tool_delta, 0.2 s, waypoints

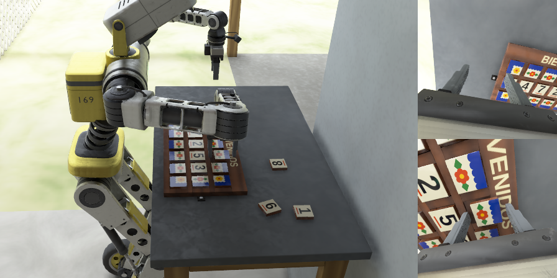R 79 884 1263, 0 100 0, 100 0 8, 70. L 54 765 1645, 0 100 0, 8 0 -100, 70. Base. Camera 1740, 2 55 84, 100 -4 0

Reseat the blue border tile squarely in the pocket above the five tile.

R500500499501500500471 L500500500501500499500 B500500500
